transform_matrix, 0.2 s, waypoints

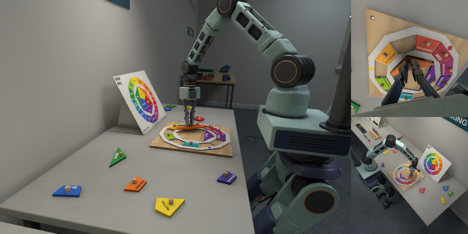R 403 -294 59, -7 12 -99, -87 -50 0, 11. Base. Camera 260 827 427, 18 -94 -29, -98 -20 4
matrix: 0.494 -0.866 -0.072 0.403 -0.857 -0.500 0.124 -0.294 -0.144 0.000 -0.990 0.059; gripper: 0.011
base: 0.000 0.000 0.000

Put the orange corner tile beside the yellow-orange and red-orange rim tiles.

matrix: 0.495 -0.866 -0.069 0.404 -0.857 -0.500 0.122 -0.295 -0.140 -0.001 -0.990 0.051; gripper: 0.000
